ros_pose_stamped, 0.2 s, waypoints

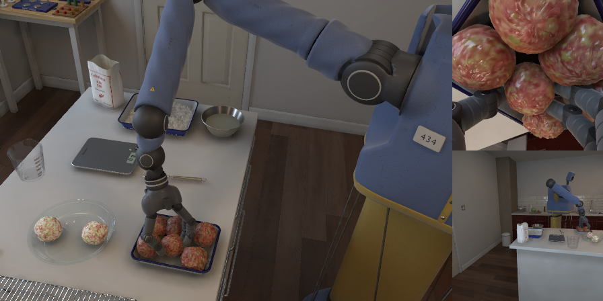R 516 -548 949, 16 39 -91, -92 38 0, 51, tips 0 -36 177, 15 40 178, -15 35 178. Base. Camera 1088 -60 1890, -67 -40 -62, -55 83 6
pose: {position: {x: 0.5157, y: -0.5475, z: 0.9487}, orientation: {x: -0.543, y: 0.811, z: 0.118, w: 0.181}}
gripper: {position: 0.0511}
thumb: {thumb_x: 0.0000, thumb_y: -0.0363, thumb_z: 0.1767}
index: {index_x: 0.0152, index_y: 0.0400, index_z: 0.1781}
middle: {middle_x: -0.0152, middle_y: 0.0346, middle_z: 0.1780}
base: {forward: 0.0000, left: 0.0000, turn_left: 0.000}

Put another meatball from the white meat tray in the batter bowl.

pose: {position: {x: 0.5149, y: -0.5487, z: 0.9747}, orientation: {x: -0.544, y: 0.811, z: 0.118, w: 0.181}}
gripper: {position: 0.0354}
thumb: {thumb_x: 0.0000, thumb_y: -0.0323, thumb_z: 0.1761}
index: {index_x: 0.0152, index_y: 0.0342, index_z: 0.1775}
middle: {middle_x: -0.0152, middle_y: 0.0313, middle_z: 0.1775}
base: {forward: 0.0000, left: 0.0001, turn_left: 0.000}
